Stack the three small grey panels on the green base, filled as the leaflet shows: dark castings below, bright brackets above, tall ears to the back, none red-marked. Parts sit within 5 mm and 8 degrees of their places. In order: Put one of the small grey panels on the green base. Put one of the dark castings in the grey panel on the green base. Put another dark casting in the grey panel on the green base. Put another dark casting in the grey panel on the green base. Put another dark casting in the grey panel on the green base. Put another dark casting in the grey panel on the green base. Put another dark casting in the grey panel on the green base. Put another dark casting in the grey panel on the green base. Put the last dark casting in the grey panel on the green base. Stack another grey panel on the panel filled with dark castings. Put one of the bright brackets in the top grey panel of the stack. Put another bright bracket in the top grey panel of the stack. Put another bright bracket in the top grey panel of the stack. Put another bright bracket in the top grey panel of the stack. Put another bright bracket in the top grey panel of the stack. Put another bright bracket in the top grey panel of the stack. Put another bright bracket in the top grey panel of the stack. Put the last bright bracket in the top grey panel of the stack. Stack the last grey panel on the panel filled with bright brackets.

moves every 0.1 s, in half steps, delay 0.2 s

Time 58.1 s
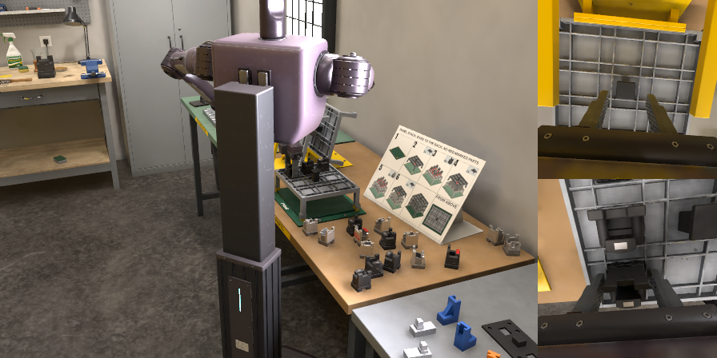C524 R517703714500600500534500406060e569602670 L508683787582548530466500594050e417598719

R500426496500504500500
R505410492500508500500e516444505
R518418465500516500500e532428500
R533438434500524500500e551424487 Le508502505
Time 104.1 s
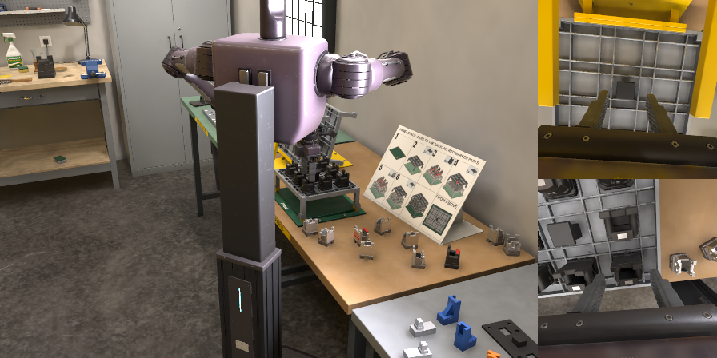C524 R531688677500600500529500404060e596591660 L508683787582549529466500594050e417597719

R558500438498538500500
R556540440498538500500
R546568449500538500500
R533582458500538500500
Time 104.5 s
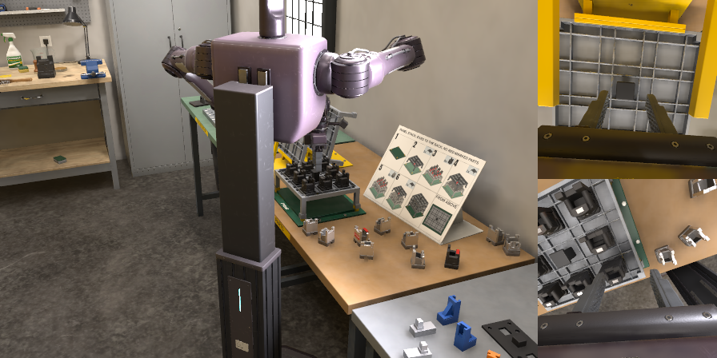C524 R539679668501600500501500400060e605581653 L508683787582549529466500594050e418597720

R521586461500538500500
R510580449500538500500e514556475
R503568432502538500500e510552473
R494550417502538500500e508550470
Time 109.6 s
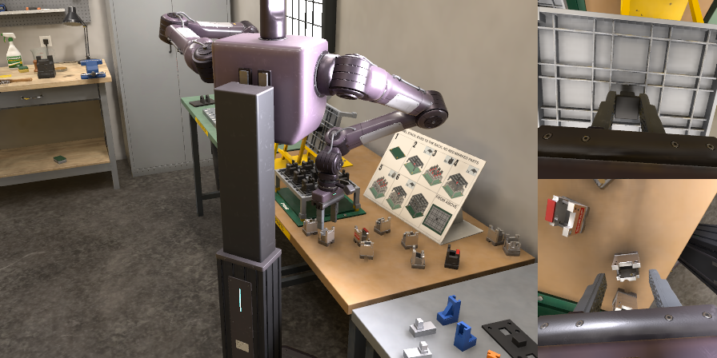C524 R542711627500600500431500428057e615616626 L510641767543589516466500594030e416567717

L508514386488500529500e555470518
L514518389490502527500e571472521
L522522389490502529500e589474524
L527524392488502529500e609476521
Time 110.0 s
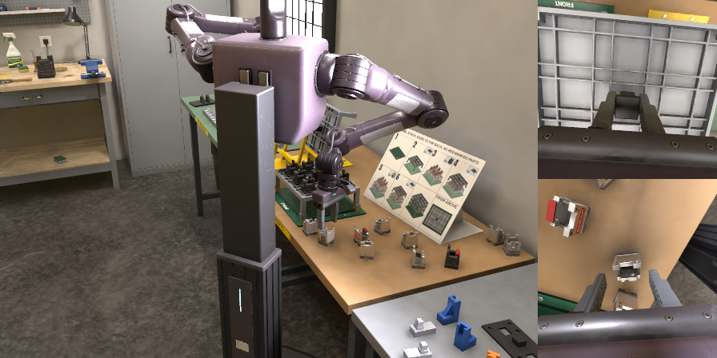C524 R543711627500600500430500428057e615616626 L509643743521597508466500594030e423560719

L541528401488502529500e625486519
L552530409490502529500e642492510
L564534420490502527500e655490492
L569538433490500523500e648502480
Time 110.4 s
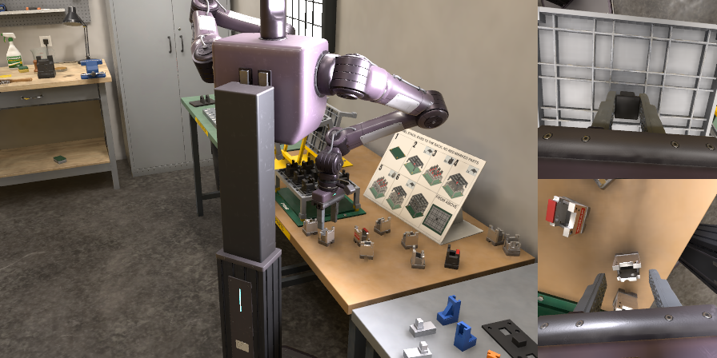C524 R543711627500600500431500428057e615616626 L515650721498600499466500594030e446555724

L570548441495500514500e622526480
L564558450e595542482
L544562465e567544489
L525560480
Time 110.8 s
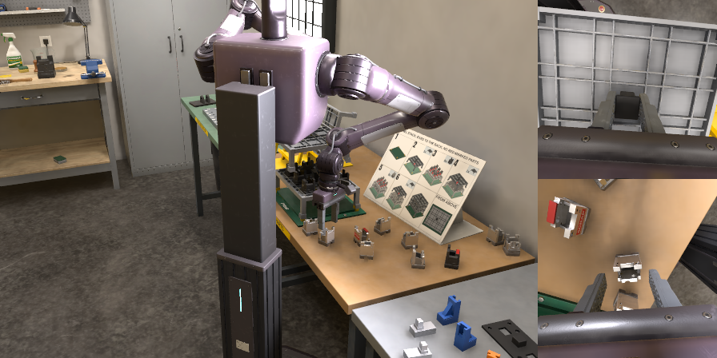C524 R543712627500600500431500428057e615616626 L530659705480598493466500594030e477557721

L511546491
L502530496e512534503
L498512500e506524502
Le502506500
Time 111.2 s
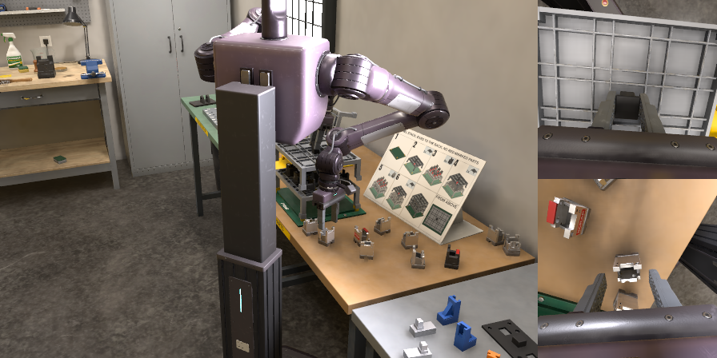C524 R543712627500600500431500428057e615616626 L538674700481598493466500594030e489568720

hold
hold
R498518498 L498508498500500500500
R498538498500498500500e499516480 L498520498
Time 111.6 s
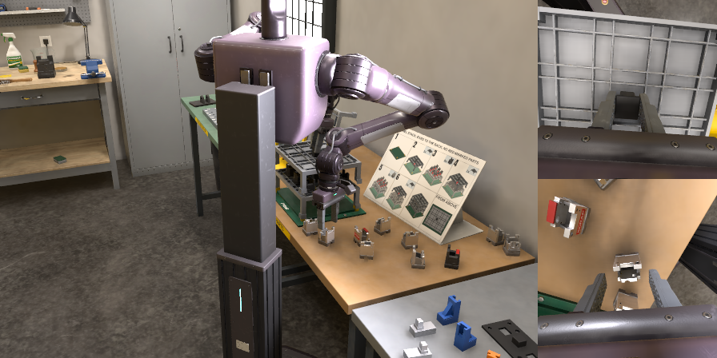C524 R543712627500600500431500428057e615616626 L538675700481598493466500594030e489569720

R500550498e500524468 L498522498500500502500
R498550496500498500500e498526468 L498514500
R498540496e498520476 L498508500500500500500
R498528496502498500500e499510482 L496506498
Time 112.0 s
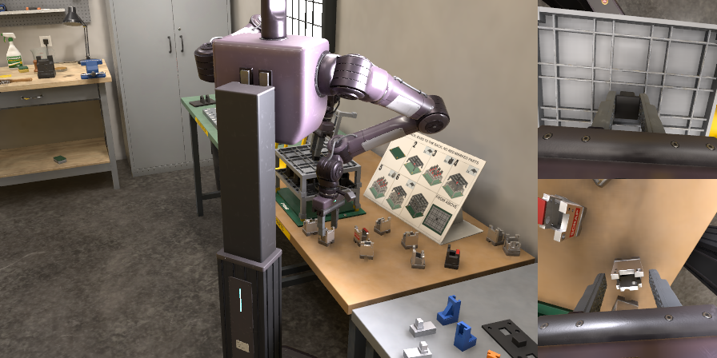C524 R543719627500600500431500428057e614619622 L538679700480598493466500594030e490572719

R498514500e501504490
hold
R498500500
R498498500500500500466 L498500500500500500520
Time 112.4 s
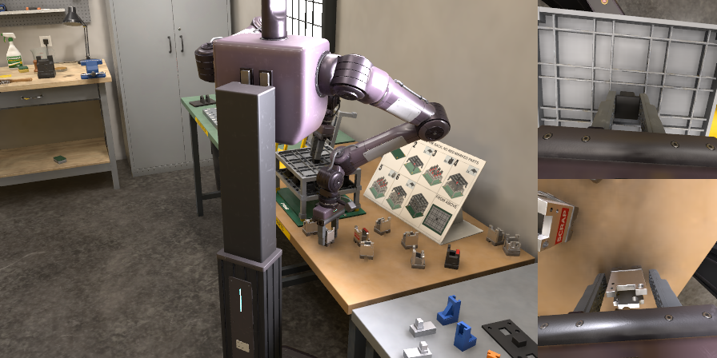C524 R543726627500600500432500427057e614623618 L538682700480598493466500594030e491573720

hold
hold
R498500498
hold
hold
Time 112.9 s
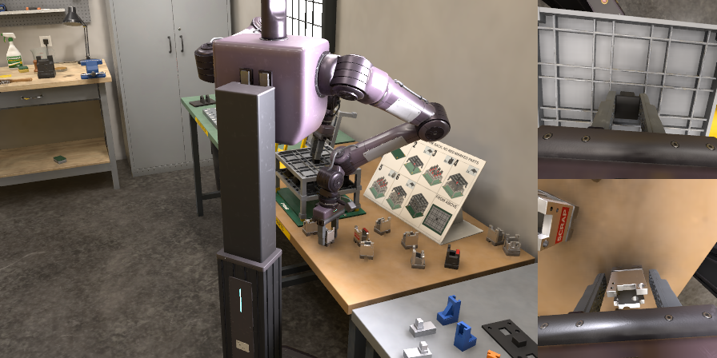C524 R543725627500600500432500427057e614623618 L538682700480598493466500594030e491573719

hold
hold
R498496500 L496494498
R498478502 L496478498
R504460506500496500500 L498456500500500498500
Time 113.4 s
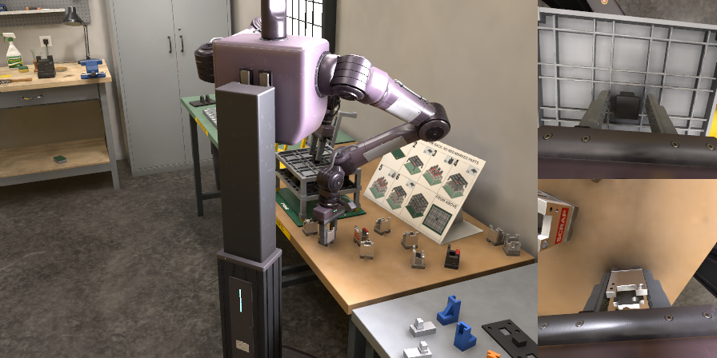C524 R543726627500600500432500427041e614623618 L538682700480598493466500594050e491573719

R526454528500488500500 L498434504503500492500e474456504
R551454552500482500500 L499418512505500486500e455442507
R564456566500478500500 L495428544508500476500
R569460569500476498500 L493450578510500471500
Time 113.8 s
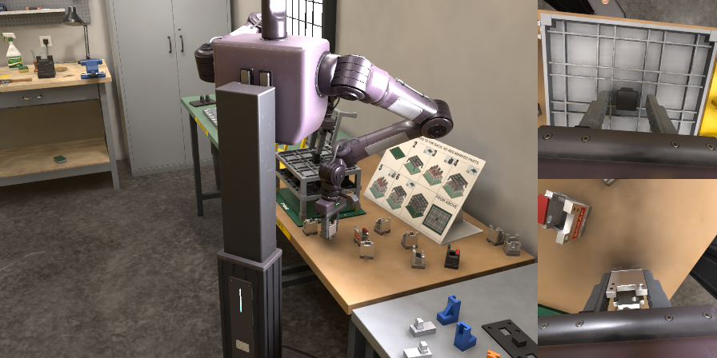C524 R548718631500600500437500423041e618615617 L538670701484599494466500594050e484564721

R569460571500476498500 L489472598512500469500
R569458571500476500500e518442495 L487486603512500467500
R570454567500478500500 L489492603512500467500
R570448563500478500500 L489496603512500467500e411516510
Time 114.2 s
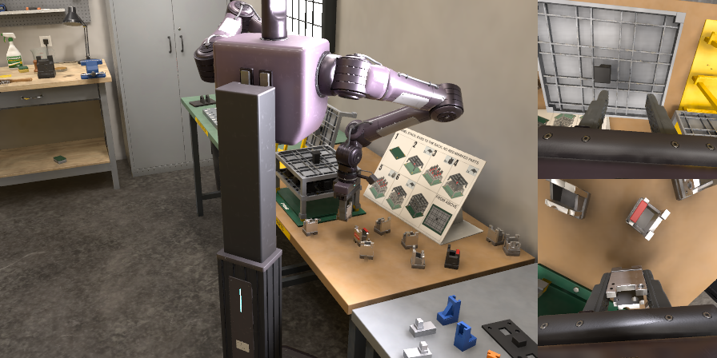C524 R564709646500600500452500412041e623603615 L537661718506600502466500594050e463560726

R568444559500476500500 L491498604512500467500e416520504
R566440559502476498500 L491496604512500465500e422528501
R560436560502478498500 L491500604512500465500e430534499
R552436566500478500500 L491506604512498467500
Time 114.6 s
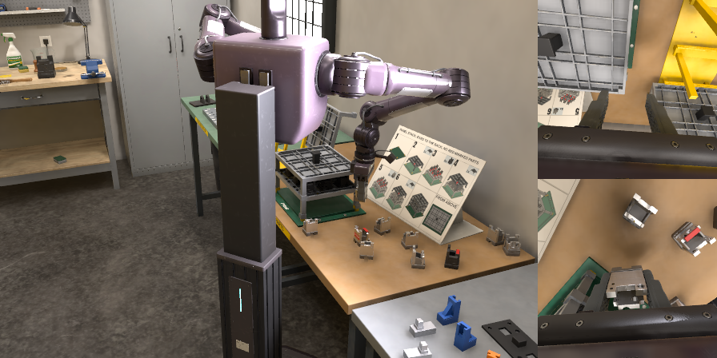C524 R579698660500600500468500405041e625593613 L536660741531595511467500594050e444565727

R529438576500476500500 L493516602512498467500
R504444586500476500500 L495522600512500465500e462562499
R478454591500476498500 L495532598512500465500e472570500
R454462589500476498500 L496540594512500467500e494568504
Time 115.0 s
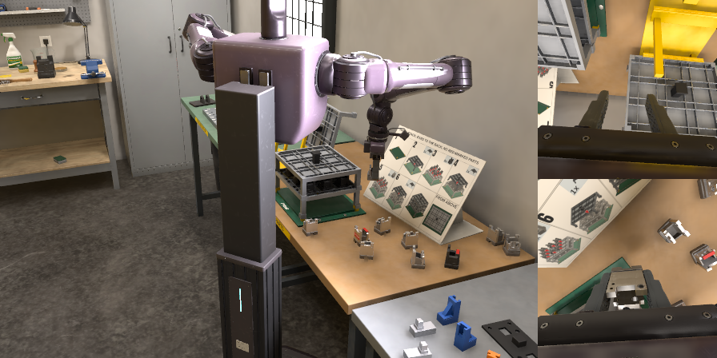C524 R588685676500600500486500401041e624586620 L535663764553583519466500594050e432575726

R438472584500478500500e455484595 L498548586512500467500e516568507
R431478577502478500500e445472597 L503554576512500465500e526574506
R427484575502476500500e438474592 L509554567512500467500e542582505
R425488573502476500500e428476587 L516550557512500471500
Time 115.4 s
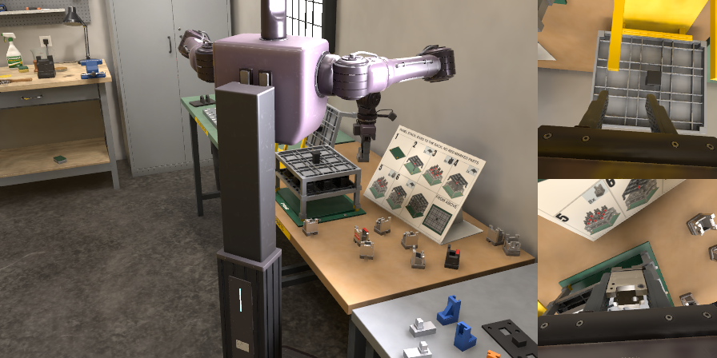C524 R578678696500600499503499400041e615582641 L534673785572565525466501594050e433589727

R425490573502478500500e418476583 L520538537507500480500
R427494571500478500500e419490573 L521524517
R429500565500478500500e417506565 L516508503
R438508556502480502500e422514553 L508498497502500498500
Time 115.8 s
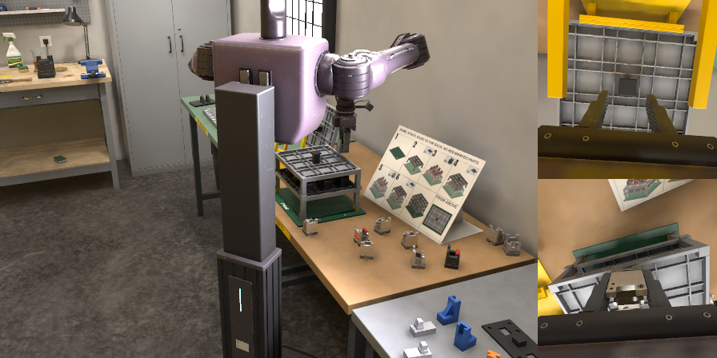C524 R564676711500600500519500402041e602577654 L536682797581550529466500594050e439601727

R457514539502486500500
R477518520502494500500
R494512506 L502498494
hold
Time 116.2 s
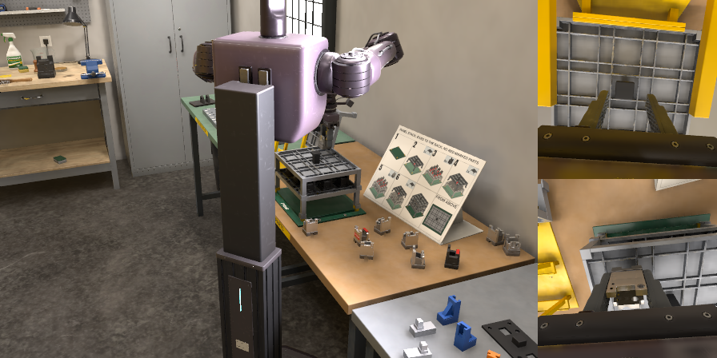C524 R550678724500600500533499406041e587579666 L538683798582549529466500594050e443603727

hold
R500496494
hold
hold
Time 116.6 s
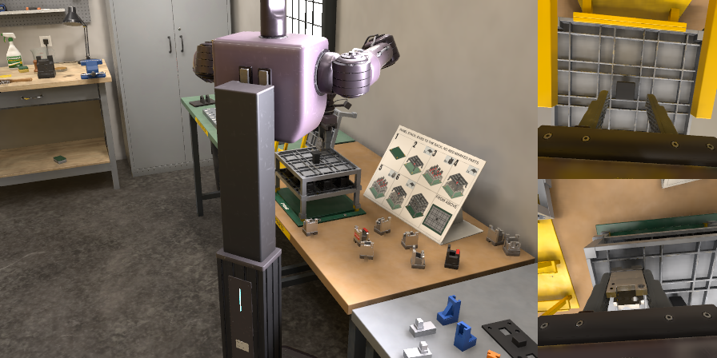C524 R549680725500600500534500406041e585581667 L538683798582549529466500594050e443603727

L500496496
R500496496
hold
hold
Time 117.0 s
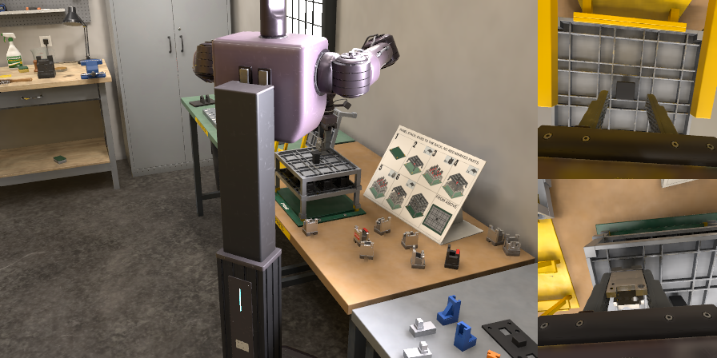C524 R549680725500600500533500406041e585581667 L538683798582549529466500594050e443603727

R504510496
R506522498
R504522498
R502514498500500498515
R500506496
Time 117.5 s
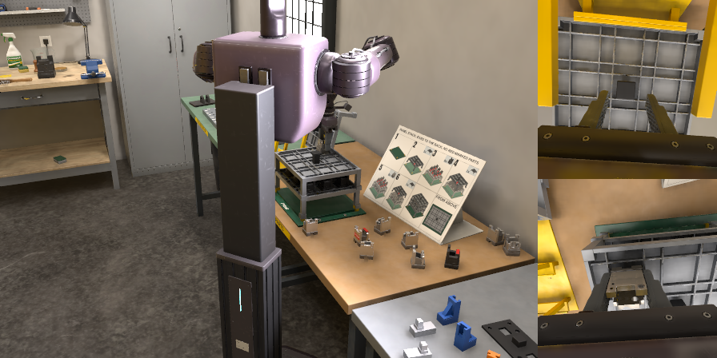C524 R550683725500600500533500406041e585582667 L538683798582549529466500594050e443603727

hold
hold
hold
R502500496
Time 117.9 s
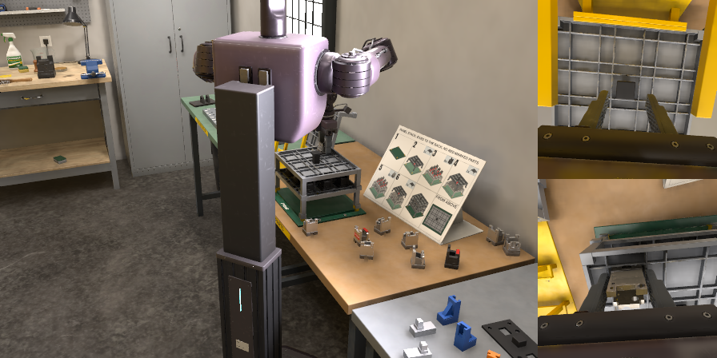C524 R550685725501600500533500406055e584583667 L538683798582549529466500594050e443603727

R502496496
R500478496
R500452496
R500426496500508500500
R503408492500518502500e507444490
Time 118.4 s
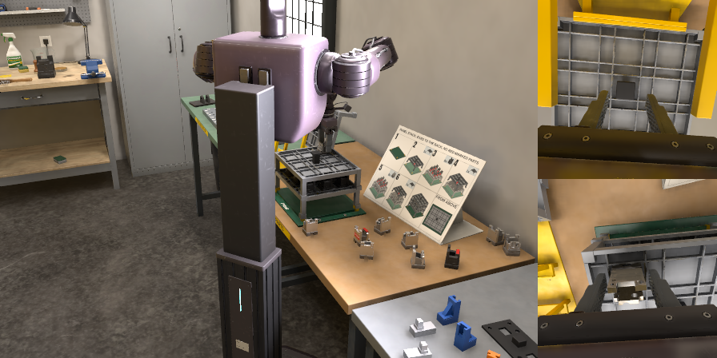C524 R550682725501600500533500406056e584582667 L538683798582549529466500594050e443603727

R516418467500526502500e528442476
R530442438500532500500e547448461
R542476415500536500500e559466452
R551508403498538500500e568490444
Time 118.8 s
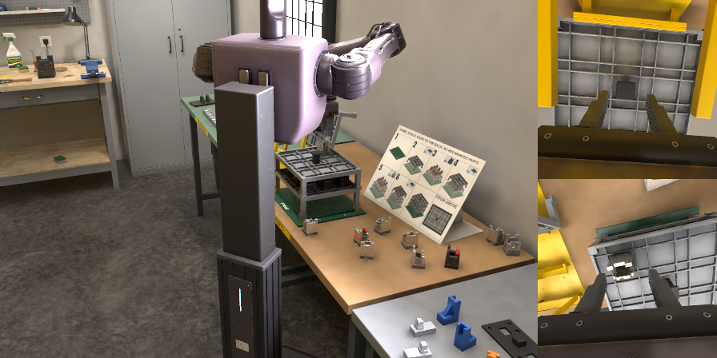C524 R552665721500600500519500402056e589571663 L538683798582549529466500594050e442603727

R551526401498538500500
R549532403500538500500
R547536405500536500500
R547538405498536500500
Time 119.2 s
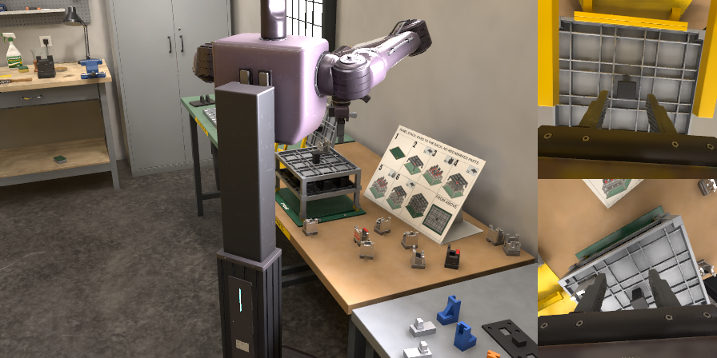C524 R562667701501600500490500400056e604568651 L538683797582549529466500594050e442603727

R544542407498538500500
R544548409500538500500
R542556413500536500500
R542562417500536500500
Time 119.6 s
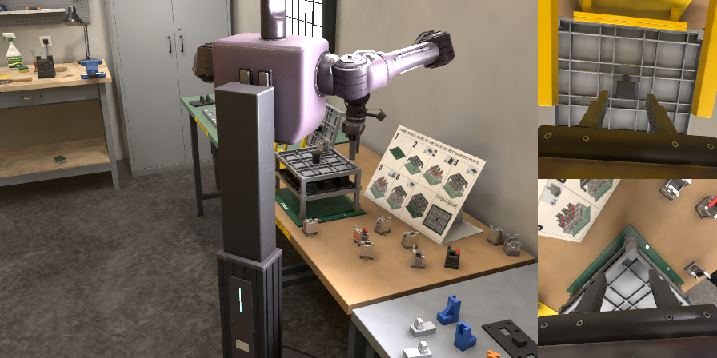C524 R572676681500600500462500407056e617574635 L538683798582549529466500594050e442603727

R539566420500538500500
R537570422500538500500
R535572424500536500500
R535572428500536500500e511546423
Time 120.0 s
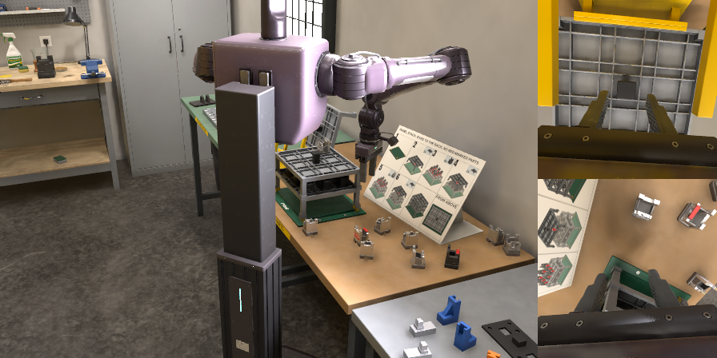C524 R581690663500600500438500422056e624582618 L538683798582549529466500594050e442604727

R535568432500534500500e503544428
R532562436500532500500e500528440
R523546453500524500500e499518460
R514530469500514498500e499510480
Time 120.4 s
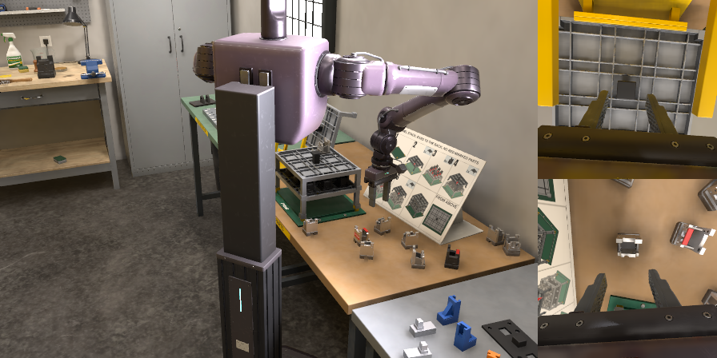C524 R590707647500600500417500444056e626593599 L538683797582549529466500594050e442604727

R505514484500506498500
hold
hold
hold
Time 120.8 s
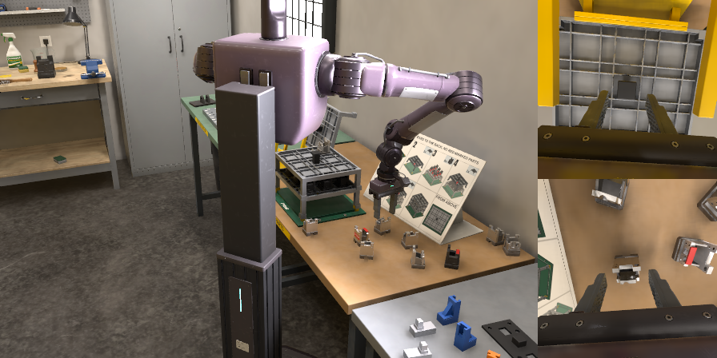C524 R592712642500600500414500449056e626594595 L538683797582549529466500594050e443604727

hold
hold
R500498500
R498498502
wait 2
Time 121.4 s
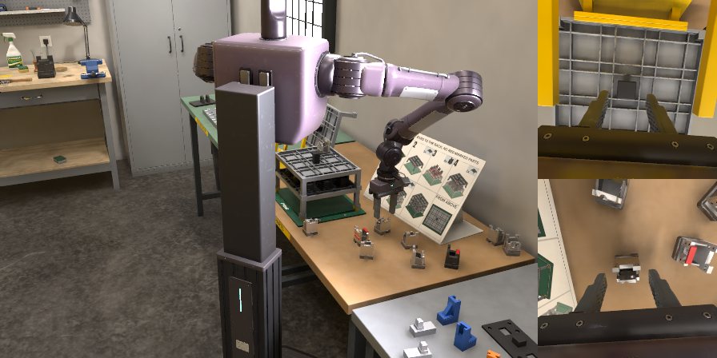C524 R592711643500600500414500449056e626594595 L538683797582549529466500594050e443604727

hold
R500520498e500514504
R500540498e497528508
R498550496
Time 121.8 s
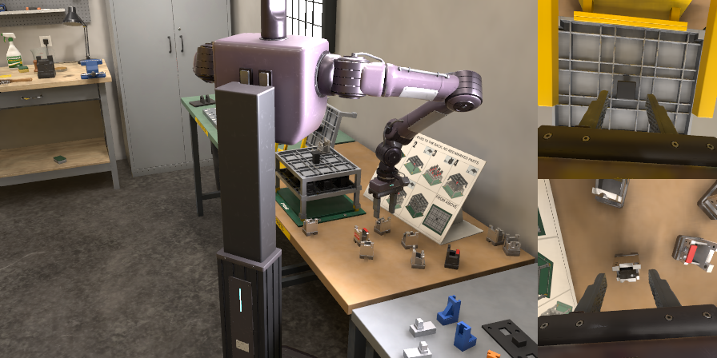C524 R592713643500600500414500449056e626596596 L538683797582549529466500594050e443604727

R498548498
R498540498
R498528498
R498514498502500500500
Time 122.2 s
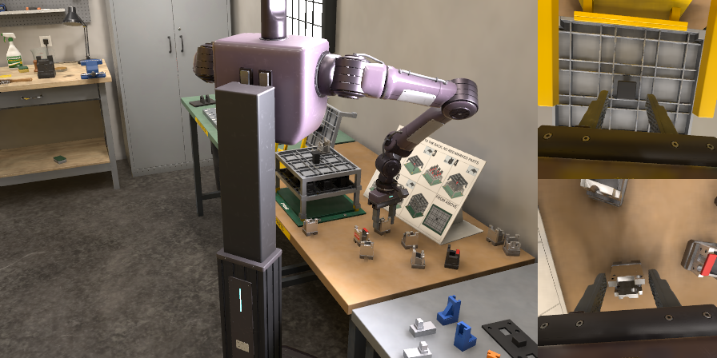C524 R592723643500600499414500449056e625600599 L538683797582549529466500594050e443604727

hold
hold
R500498500500500500467
hold
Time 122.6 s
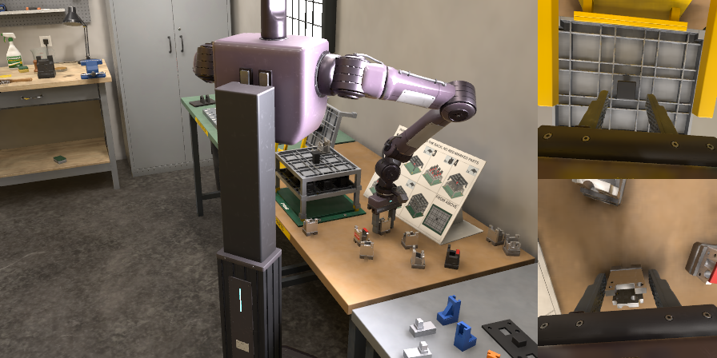C524 R592725643500600500414500449056e625602600 L538683797582549529466500594050e442604727

hold
hold
hold
hold
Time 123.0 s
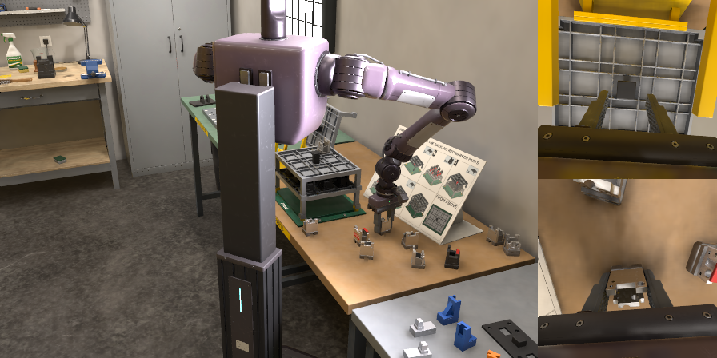C524 R592725643500600500414500449041e625602600 L538683798582549529466500594050e443604727

R498496498
R498478498
R498456498500496500500
R498430500500484500500
R496410504500474500500
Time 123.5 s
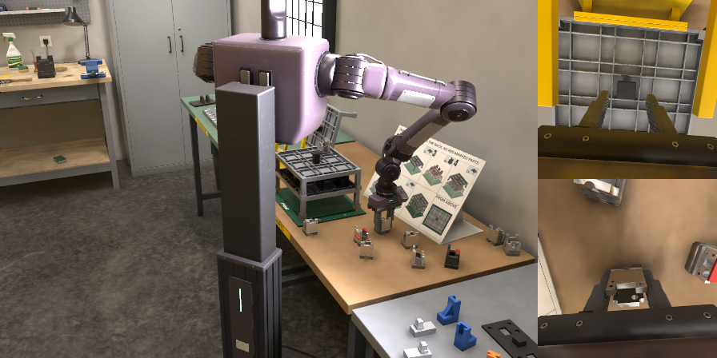C524 R592724643500600500414500449041e625602599 L538683798582549529466500594050e442604727

R485404515500470500500e507460492
R474408530500468500500e505468520
R465414546500466500500e503476546
R456422557498466500500
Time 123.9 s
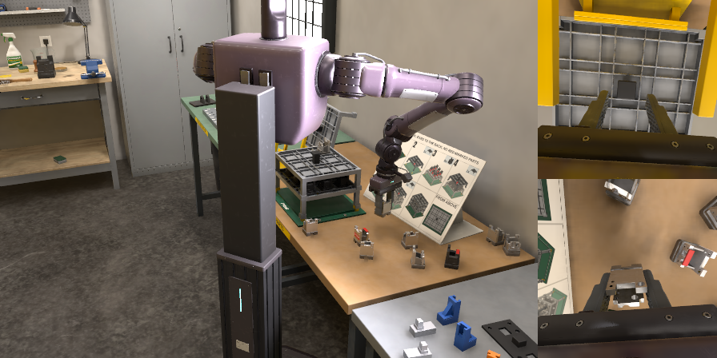C524 R590704645500600500425500433041e626592595 L538683797582549529466500594050e443604727

R450430563498466500500
R447434565500468500500
R446438564500468500500
R443442568500466500500e475462601 Le508504499
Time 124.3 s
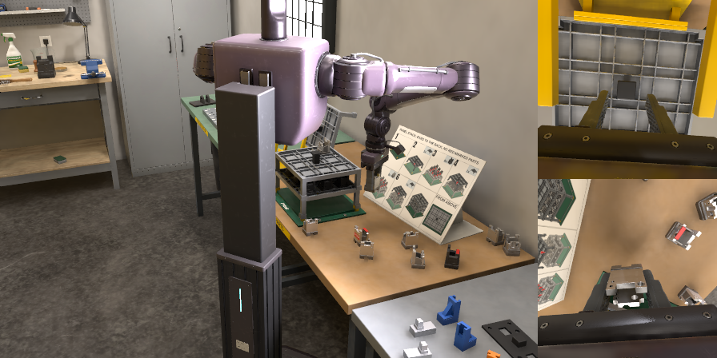C524 R582689656500600500442500418041e627589606 L538683798582549529466500594050e442604727

R443446572502466500500e467450600
R441450574502468500500e457446595
R441456574500468500500e448446593
R441462574500468500500e438448588
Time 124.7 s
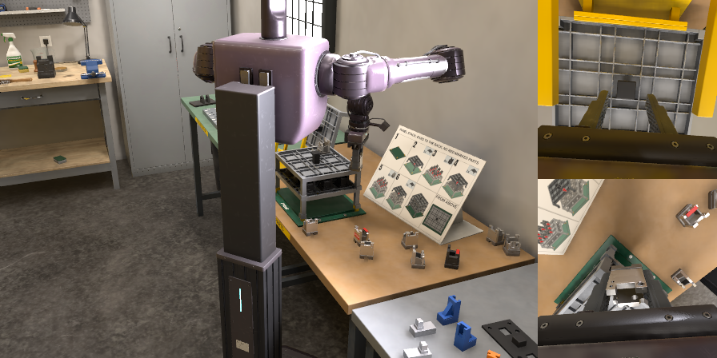C524 R570677672500600500465500406041e622581627 L538683798582549529466500594050e442604727

R439470576502468502500e432452580
R439476578502466502500
R439486578502466500500
R439498578500468500500
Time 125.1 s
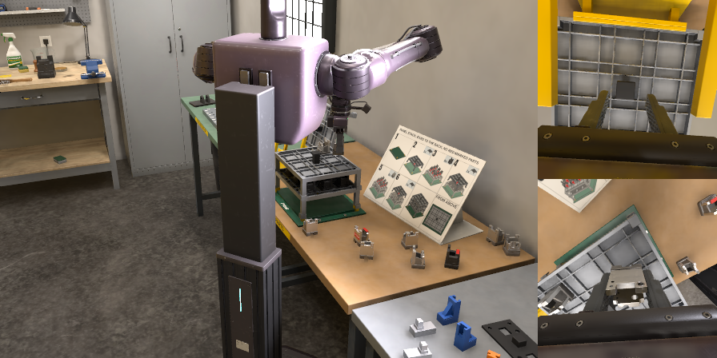C524 R555668691500600500492500400041e605569650 L538683798582549529466500594050e442604727

R439510578500468500500
R441522576502468500500
R449534565502470500500
R460540551502474500500
